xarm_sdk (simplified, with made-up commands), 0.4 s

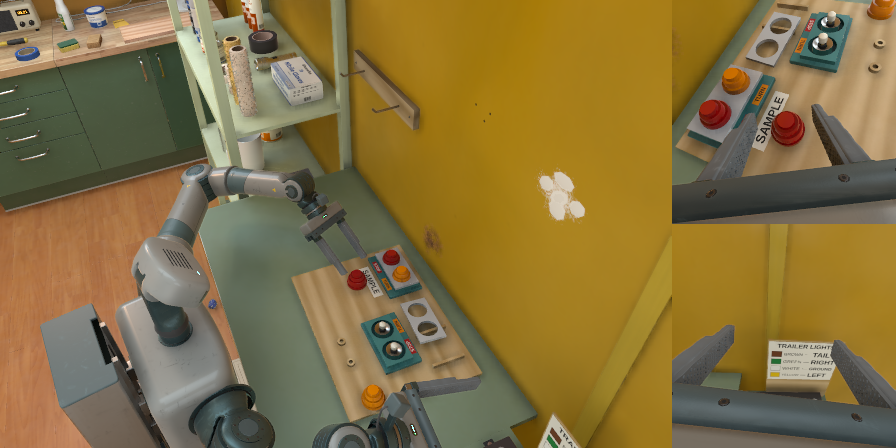R 421 -497 1230, 93 -22 -29, -25 -97 -5, 128. L 561 155 940, 21 -70 -68, -96 -28 0, 72. Base. Camera 27 -756 2064, 35 65 -68, 85 -52 -5
right.set_servo_cartesian([421.0, -496.7, 1230.5, -170.7, -72.7, -23.3])
right.set_gripper_position(850)
left.set_servo_cartesian([561.5, 155.1, 940.2, 179.8, -47.2, -73.4])
left.set_gripper_position(481)
base.move(0.0, 0.0, 0.0)

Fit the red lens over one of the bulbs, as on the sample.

right.set_servo_cartesian([421.2, -496.8, 1230.3, -170.7, -72.8, -23.3])
left.set_servo_cartesian([564.9, 141.6, 898.5, 179.7, -47.2, -73.4])
base.move(0.0, 0.1, 0.0)
